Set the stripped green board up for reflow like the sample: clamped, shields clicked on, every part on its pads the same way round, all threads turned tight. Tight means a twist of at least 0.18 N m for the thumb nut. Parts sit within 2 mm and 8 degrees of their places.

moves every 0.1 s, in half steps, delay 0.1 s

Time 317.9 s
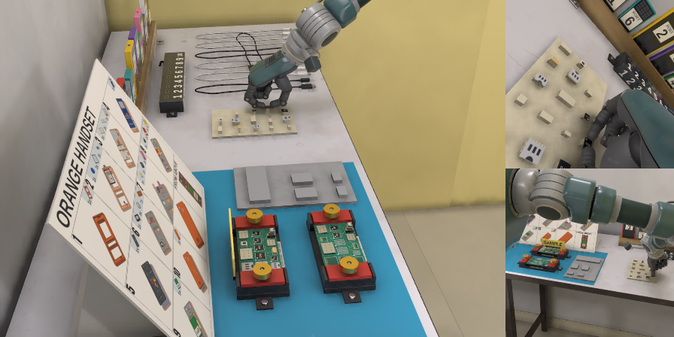C532 R504652549499598517400500498003t517533606i518557608m507543572r490541565l479540558e595564569

R503484497m500500499
R503486499t500502499l500500499
hold
hold
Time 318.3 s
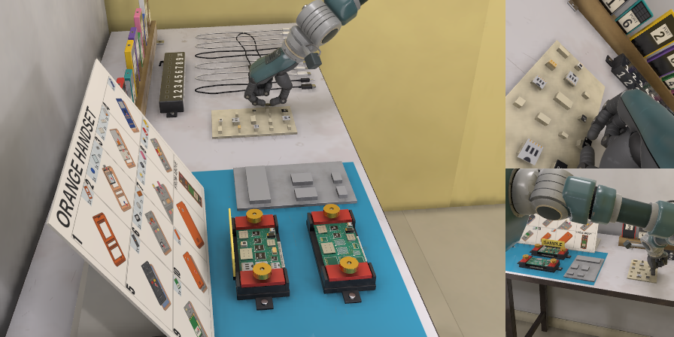C532 R504650548499598517400500498002t518533607i518557608m507543571r490541563l479539557e596563570

hold
R503474499
R503450493
R510436463
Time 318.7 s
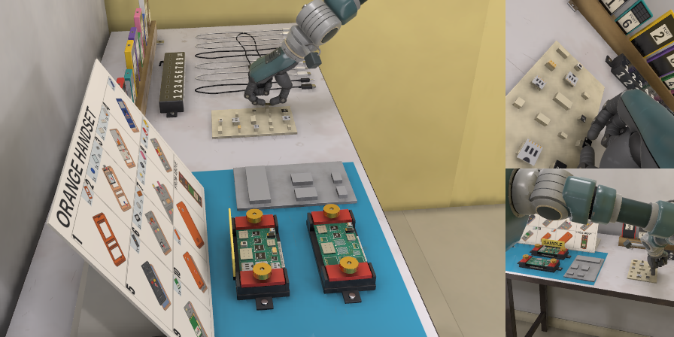C532 R504649548499598517400500497002t518533607i518557608m507543570r490541563l479539556e596562570

R518446421
R525466387
R529486367498500499500e471526486
R533500358e459536479
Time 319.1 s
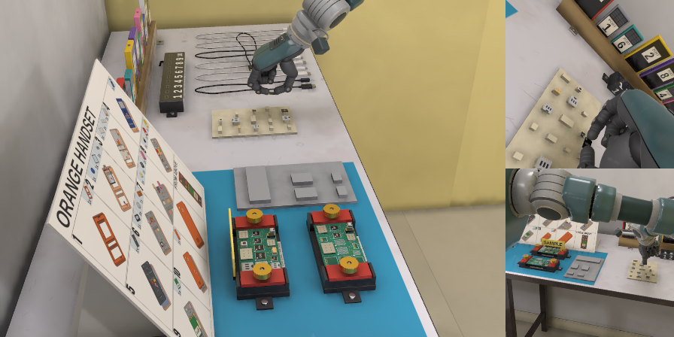C532 R506638536499598517400499498002t518533607i518557608m507543570r490541563l479539556e597560570

R531500357498498499500
R531500357
R533500358
R533500358e435568442
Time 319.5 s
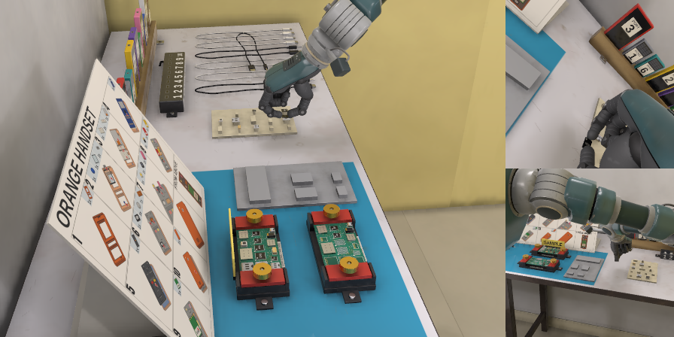C532 R512638507499599516400500497002t518533607i518557608m507543570r490541563l479539556e587570565

R533500358e430566431
R531500357498500499500e429566418
R532500355e432566406
R531500357e436562395
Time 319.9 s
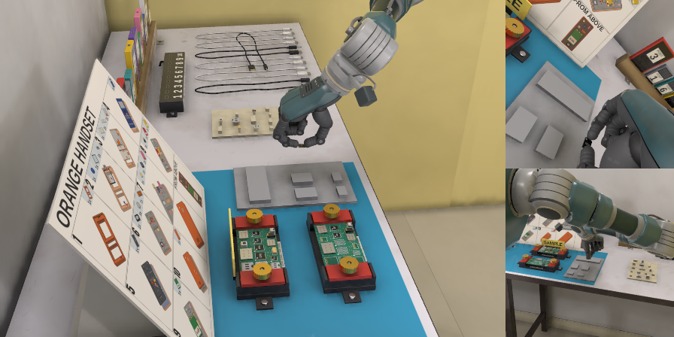C532 R519638479499599516400500497002t518533607i518557608m507543570r490541563l479539556e573583550

R533500358500498500500e441556384
R533500358e449550379
R532502360e458544373
R529512374e472538381
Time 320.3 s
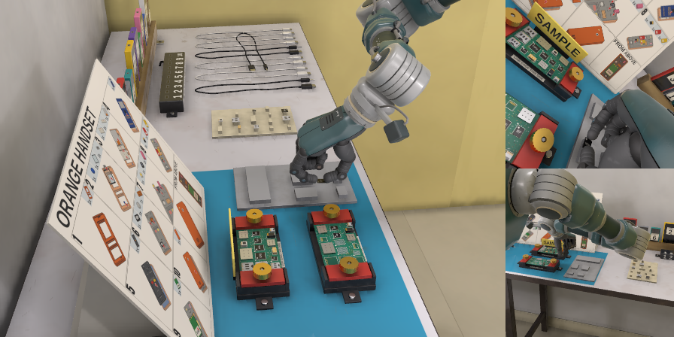C532 R525638451499599515400500496002t518533607i518557608m507543570r490541563l479539556e561595527

R525528394498500499500e487532402
R516540433
R508544469
R503530493
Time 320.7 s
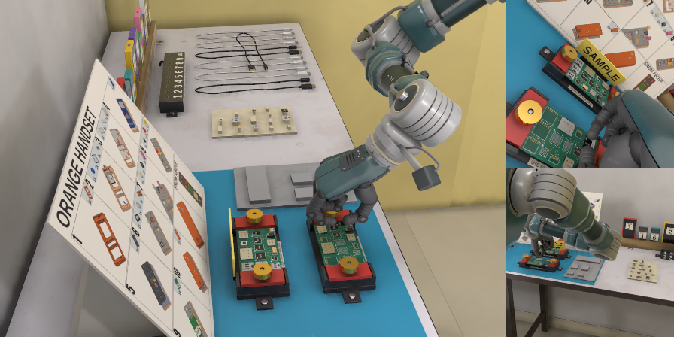C532 R529643429499599515400500496002t518533607i518557608m507543570r490541563l479539556e558602507

hold
hold
R503500499
hold
hold
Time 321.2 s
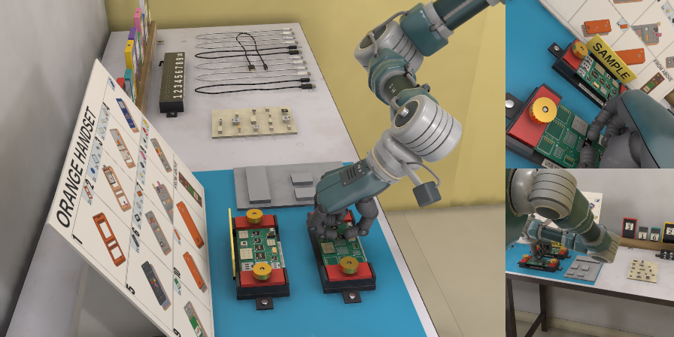C532 R530647429499599514400500496002t518533607i518557608m507543570r490541563l479539556e559603506

R502506501
R502512501500502500500
R502512501
hold
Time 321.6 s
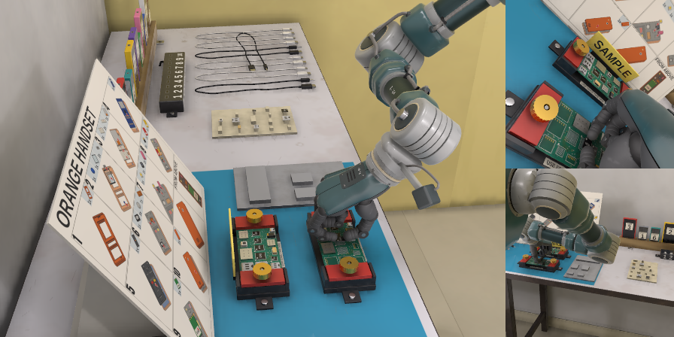C532 R530649429500599514400500497002t518533607i518557608m507543570r490541563l479539556e559604506

hold
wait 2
R503502499
hold
hold
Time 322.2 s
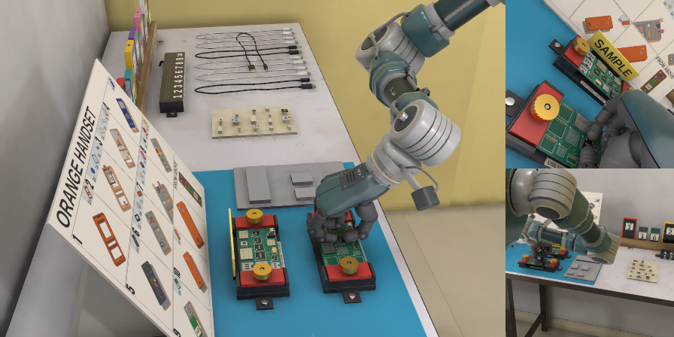C532 R530649429500599514400500497002t518533607i518557608m507543570r490541563l479539556e559604506

R503502499
hold
hold
Rt500501499i500499500
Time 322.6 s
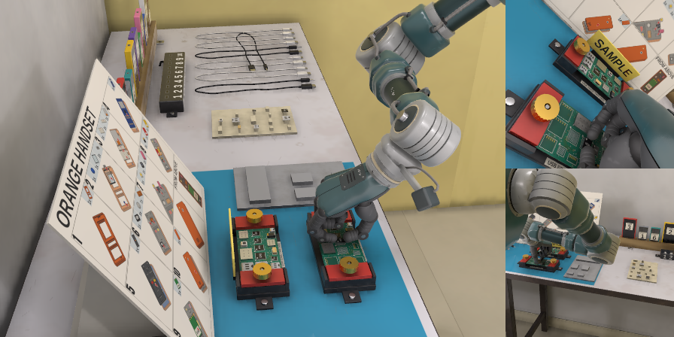C532 R530649429499599514400500497002t518533607i518557607m507543570r490541563l479539556e560604506

Rt500500499i500500501
Rt500499500i500501500
Rt500498500i500502500
hold
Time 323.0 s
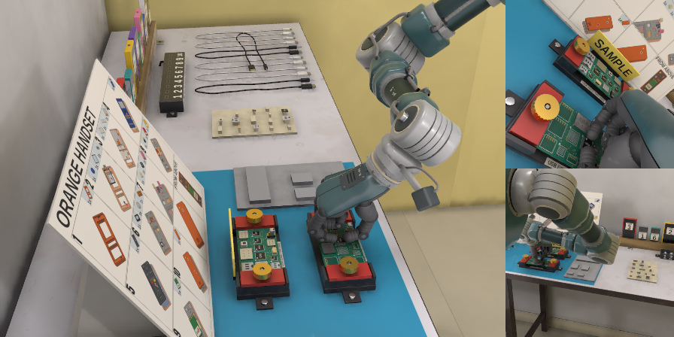C532 R530649429499599514400500497002t518533606i519557608m507543570r490541563l479539556e560604506

R503502499t500500501
R503496499t500501500
R503484499i499502501
R501480498i499502501
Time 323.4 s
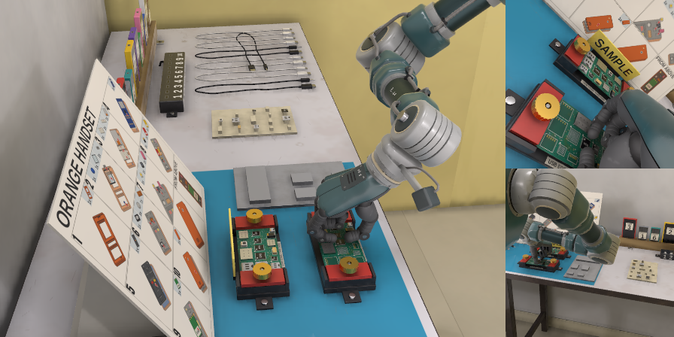C532 R530649429500599514400500497004t518532607i519558607m507543570r490541563l479539556e560604506

R501486498m500500502r500500502l500500502
Ri500501500
Rm500500502
Rm500500502r500500502l500500501
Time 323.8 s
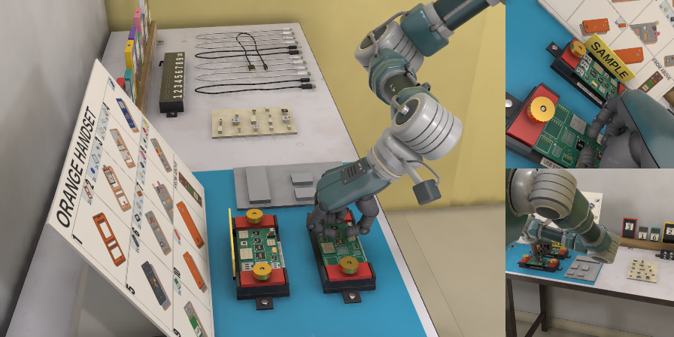C532 R530646429500599514400500497004t518533607i518561608m507543572r490541564l478539558e559604506

R501494498
R499476504l500500501
R493458519
R473458556498500499500e492470557
R457472593496500500500e505462597
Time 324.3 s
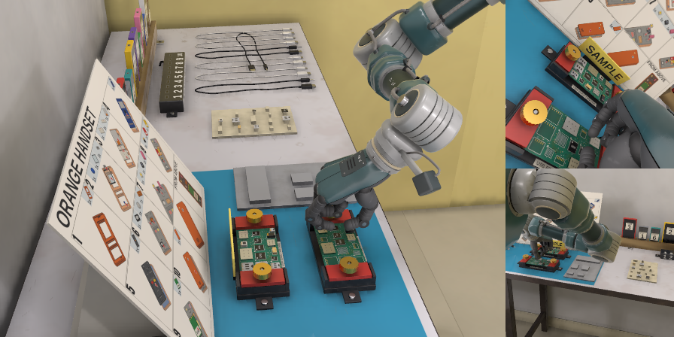C532 R529642430500599514400500497004t518533607i518561608m507543574r490541566l478539559e558602507

R443488622e521456620
R439496631496500500500e535454624
R435498631496500500500e541448618
R435498631493500501500e548446607
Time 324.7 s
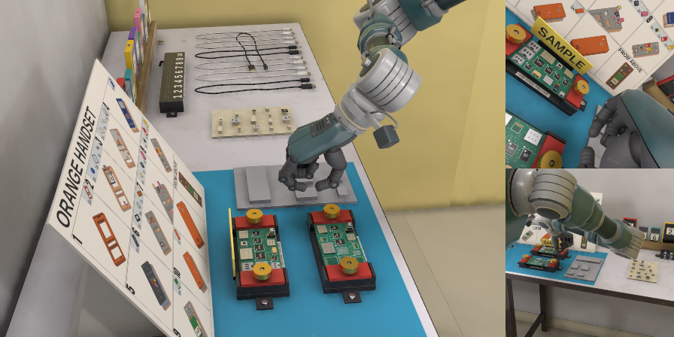C532 R518639452500599512400500497004t518533607i518561608m507543574r490541566l478539559e561594529

R435496631e550444595
R436498634496502500500e551448583
R437498632496502500500e547448570
R437498632493500501500
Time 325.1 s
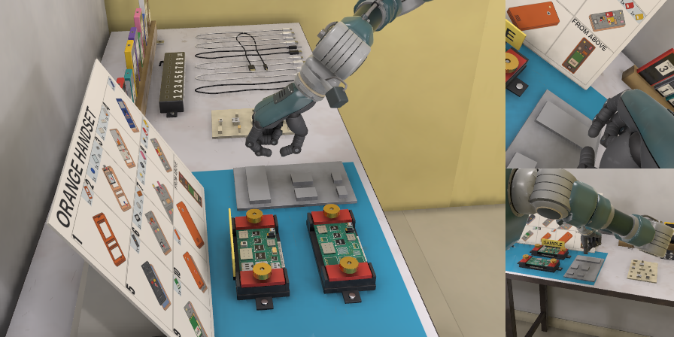C532 R505639479500600508400500497004t518533607i518561608m507543574r490541566l478539559e571583548

R437496632493500501500
R436498634
R437498632496500500500
R437500630495500502500
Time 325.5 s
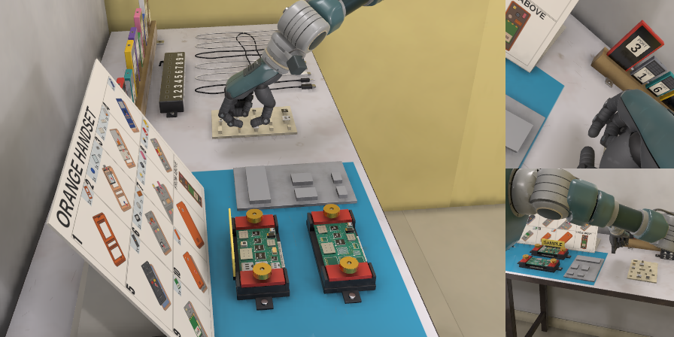C532 R492639506500600504400500497004t518533607i518561608m507543574r490541566l478539559e579575558

R444510620495502502500
R453526602
R472538560497500501500e487506490
R489544522
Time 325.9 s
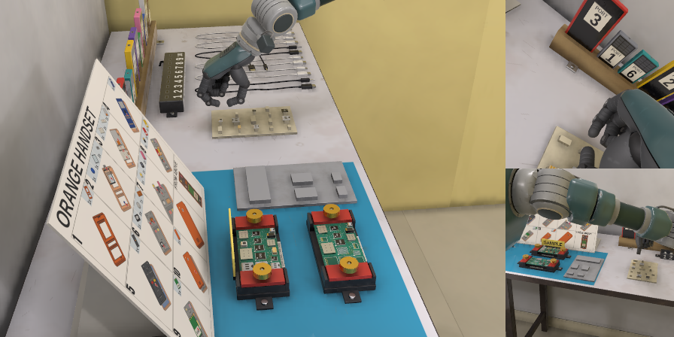C532 R480641530500600500400500498004t518533607i518561608m507543574r490541566l478539559e580572560

R501530498
R504514495
hold
hold
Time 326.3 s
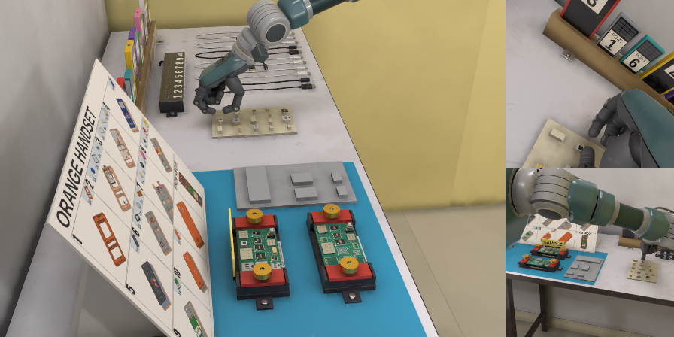C532 R478648533499600499400499498004t518533607i518561608m507543574r490541566l478539559e578574558

hold
hold
hold
R503496497
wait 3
R503508499
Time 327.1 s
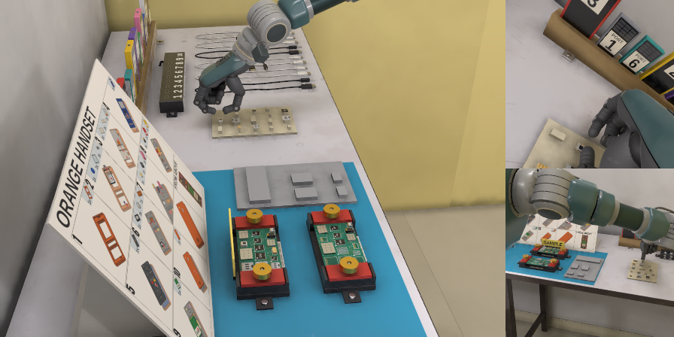C532 R478648533499600499400499498004t518533607i518561608m507543574r490541566l478539559e578574559

R503518499
R503522497
R503516497
R503510497
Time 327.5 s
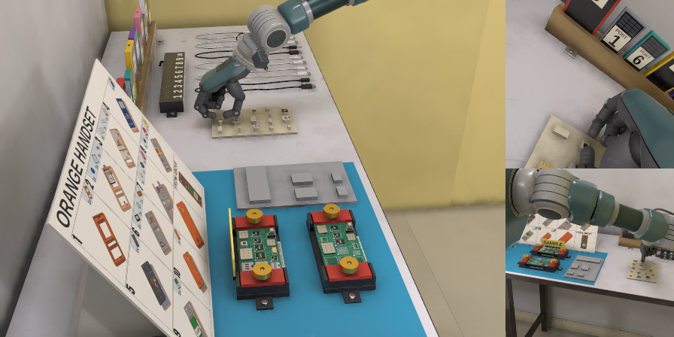C532 R478651533499600499400499498004t518533607i518561608m507543574r490541566l478539559e578575558

hold
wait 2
R503496499500502500500
hold
hold
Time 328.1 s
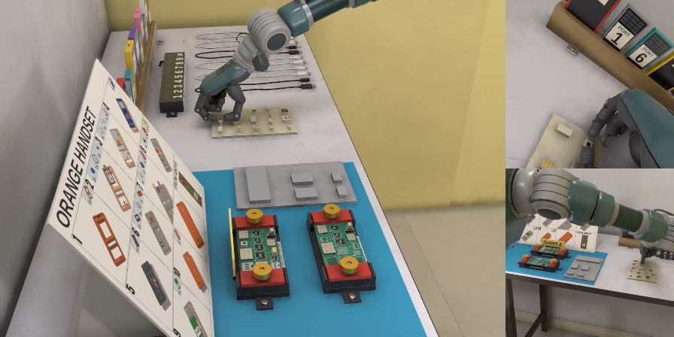C532 R478652533499600499400499498004t518533607i518561608m507543574r490541566l478539559e578576557

hold
hold
R505500498
hold
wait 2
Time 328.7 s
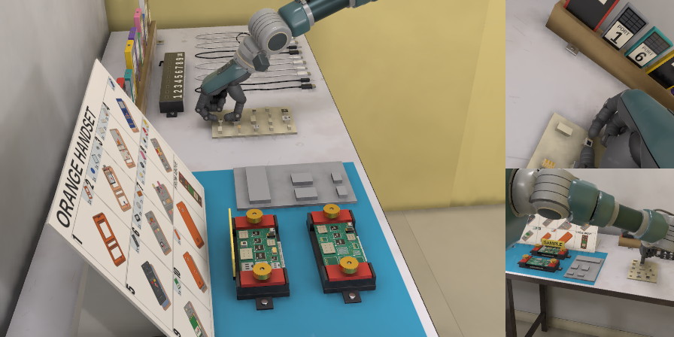C532 R479652533499600499400499499004t518533607i518561608m507543574r490541566l478539559e578576558

Rt500503500i500497500
Rt500505500i501495500
hold
Ri501495500
Rt500498500i500499500
Rt500498499i500499499m500500499r500500499l501500499
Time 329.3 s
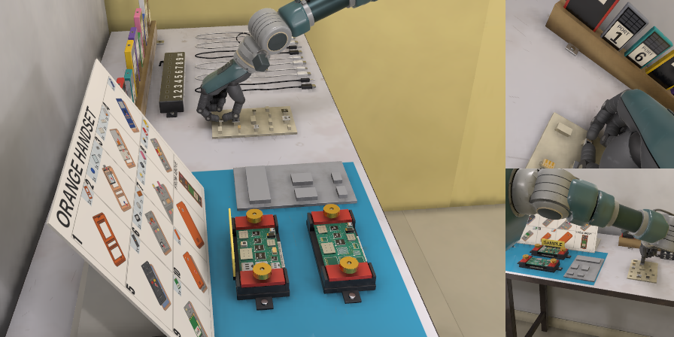C532 R479652533499600499400499499000t518537607i519557608m507543574r490541566l478539559e578576558

Rm500500498r500500498l501500498
Rt500501499i500498499r500500497
R503496499m500500498l500500498
R503490499t500501500i500499500m499500502r500500502l500500502
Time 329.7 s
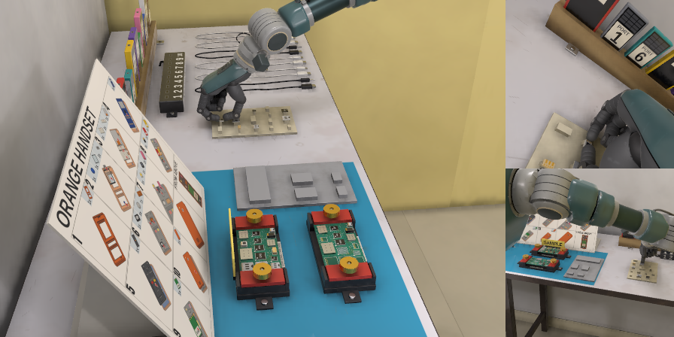C532 R479652533499600499400499499000t518535606i519555607m507543572r491541564l479539558e578576558

R503484499m499500502r499500502l500500501
R503486499t500502499m500501500r499500500
Rm500500498l500500499
Rr500500498l500500498
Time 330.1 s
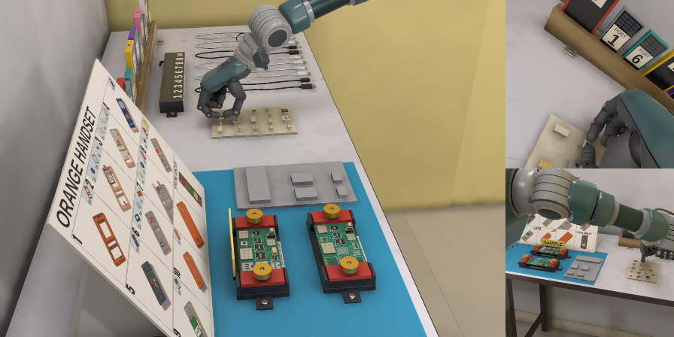C532 R479650533499600499400499499000t518535606i519555608m506543573r490540565l479539559e578575558

Ri500498499
Rm500500499
R501484496
R501460496
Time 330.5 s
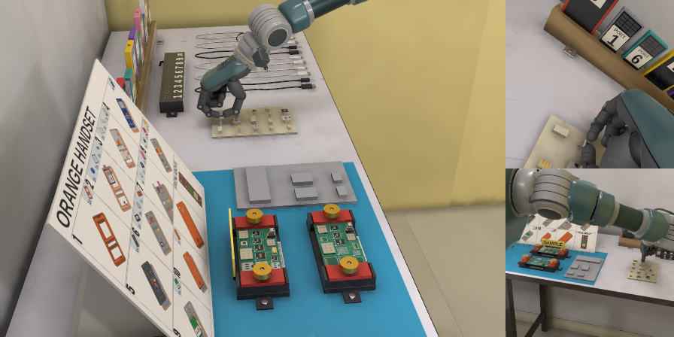C532 R479650533499600499400499499000t517535606i519555608m506543571r490540563l479540557e578575558

R511442478
R527442444502498501500
R543456403
R555478378
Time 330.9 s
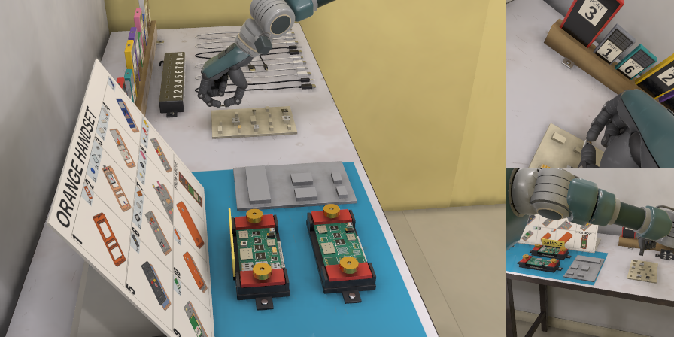C532 R481641529499600500400499498000t517535606i519555608m506543571r490540563l479540557e580572560

R560494365499498497500e488518487
R560500360e480524479
R559500362500498500500e472528472
R561502363500498500500
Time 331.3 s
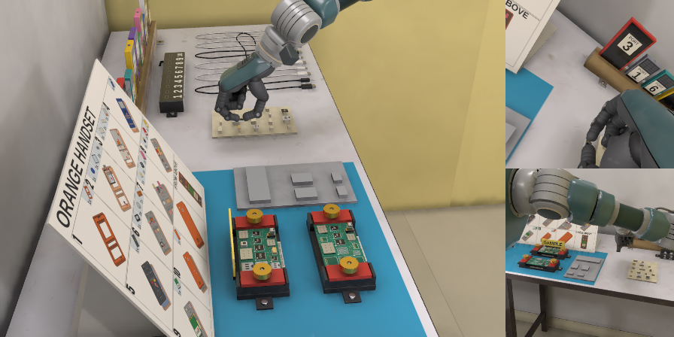C532 R492638503500600500400500497000t517535606i519555608m506543571r490540563l479540557e578574558

R561500363
R561500363500496500500
R562500361
R561500363e454548421
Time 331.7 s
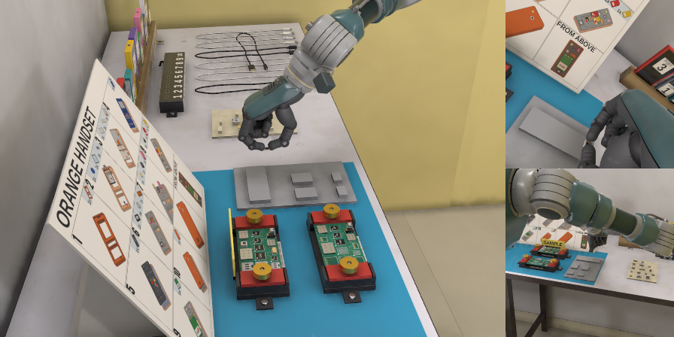C532 R504638476499600500400499496000t517535606i519555608m506543571r490540563l479540557e571583549

R561500363501498498500e452546410
R561498363e456546401
R558508370e466548396
R554520381500498500500e476544402
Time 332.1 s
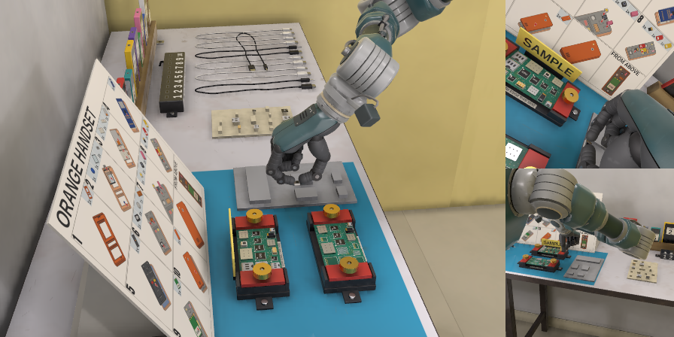C532 R516638449499600500400499494000t517535606i519555608m506543571r490540563l479540557e562593531

R539534412
R524544451
R509540484
R503522497
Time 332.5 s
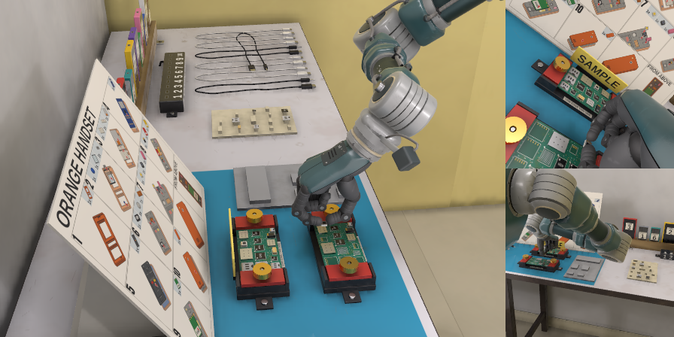C532 R524644430499600500400499493000t517535606i519555608m506543571r490540563l479540557e560601515

hold
hold
hold
R500508500
R500516500
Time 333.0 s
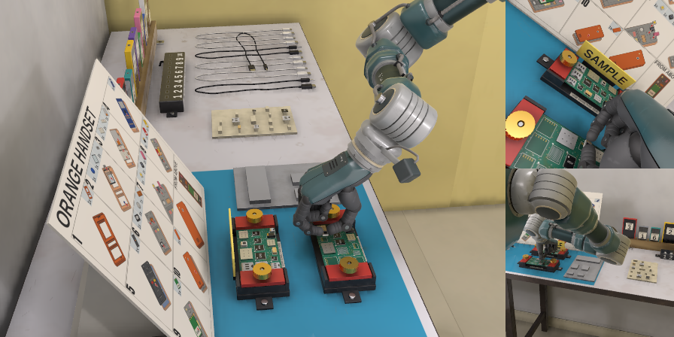C532 R524647430499600500400499493000t517535606i519555608m506543571r490540563l479540557e561602515

R500516500
hold
R503500499
hold
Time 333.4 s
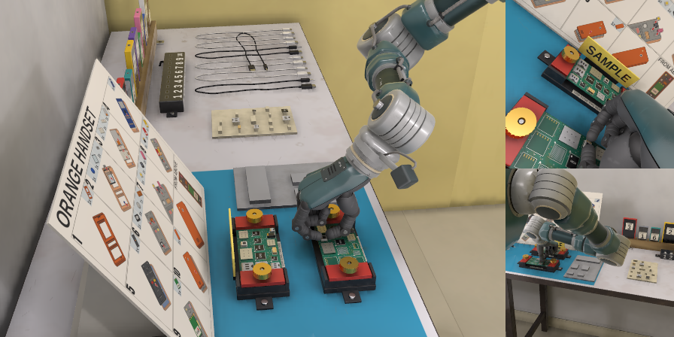C532 R524649430499600500400499493000t517535606i519555608m506543571r490540563l479540557e561603515

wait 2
Rt500501500r500500499
Ri500499500r500500499
Rt500499500i500501500r500500501
Rt500499500i500502500r500500501
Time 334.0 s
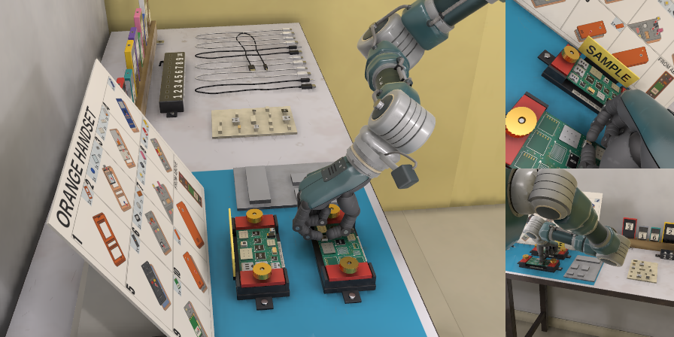C532 R524649430499600500400499493000t517535606i519555608m506543571r490540563l479539557e561603515

Rt500498500
Rt500499500i499503500m500500501r500500501l500500501
Rt500501500m500500502r500500502l500500502
R501492498
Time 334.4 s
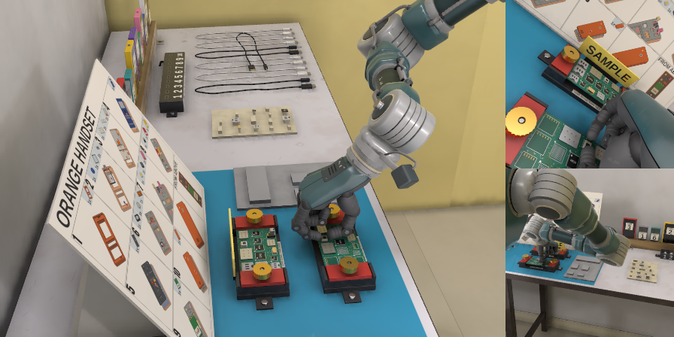C532 R524649430499600500400499493002t517534606i518558608m506543571r490540564l478539557e561603515

R501486498i500501500m500500502
R501480498m500500502r500500501l501500501
R503482497
hold
